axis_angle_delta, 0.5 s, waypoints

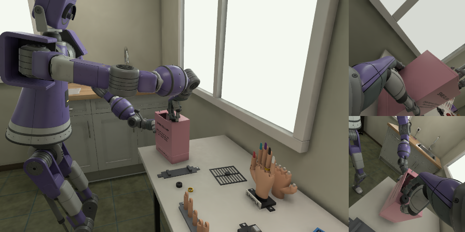R 519 -56 237, 0 0 -100, -29 96 0, 30, tips 15 24 124, 24 69 125, 6 69 125, -10 40 66. L 493 108 113, 32 -94 -9, -95 -32 0, 96, tips 15 15 122, 21 -105 125, 4 -98 126, -13 -99 122. Base. Camera 348 -1075 607, 16 93 -33, 99 -16 0

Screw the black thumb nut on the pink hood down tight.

right position: 0.0 -0.1 -0.1; rotation: 0.00 0.01 -1.00 5.2; gripper: 1.9; thumb: 0.0 0.6 0.1; index: 0.0 -0.2 0.0; middle: 0.0 -0.8 0.1; ring: 0.0 0.0 0.0
left position: 0.0 0.0 0.0; rotation: 0.59 0.80 -0.04 0.2; gripper: 8.7; thumb: -0.1 -2.1 0.4; index: -0.2 2.0 0.5; middle: 0.0 1.0 0.0; ring: 0.0 0.4 0.1
base: 0.0 0.0 0.0
